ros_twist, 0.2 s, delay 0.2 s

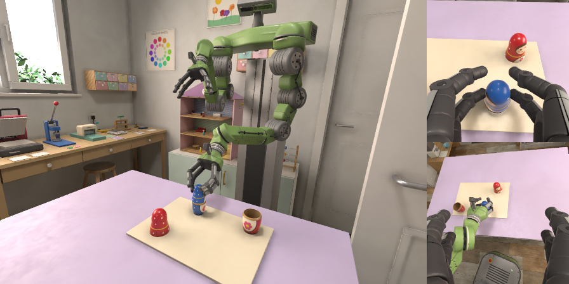R 441 -24 428, 56 34 -75, 36 -92 -14, 126, tips 18 -74 147, 18 74 147, -18 74 147, -18 -74 147. L 574 162 106, 76 22 -61, 27 -96 -1, 28, tips 18 22 147, 18 -22 147, -18 -24 147, -18 24 147. Base. Camera 1012 628 426, -71 -66 -24, -68 73 4

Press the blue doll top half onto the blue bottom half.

right_twist: {linear: {x: 0.000, y: 0.000, z: 0.000}, angular: {x: 0.00, y: 0.00, z: 0.00}}
right_gripper: {position: 0.126}
right_thumb: {thumb_x: 0.000, thumb_y: 0.000, thumb_z: 0.000}
right_index: {index_x: 0.000, index_y: 0.000, index_z: 0.000}
right_middle: {middle_x: 0.000, middle_y: 0.000, middle_z: 0.000}
right_ring: {ring_x: 0.000, ring_y: 0.000, ring_z: 0.000}
left_twist: {linear: {x: -0.002, y: 0.001, z: -0.025}, angular: {x: 0.00, y: 0.00, z: 0.00}}
left_gripper: {position: 0.029}
left_thumb: {thumb_x: 0.000, thumb_y: 0.000, thumb_z: 0.000}
left_index: {index_x: 0.000, index_y: 0.000, index_z: 0.000}
left_middle: {middle_x: 0.000, middle_y: 0.000, middle_z: 0.000}
left_ring: {ring_x: 0.000, ring_y: 0.000, ring_z: 0.000}
cmd_vel: {linear: {x: 0.000, y: 0.000}, angular: {z: 0.00}}
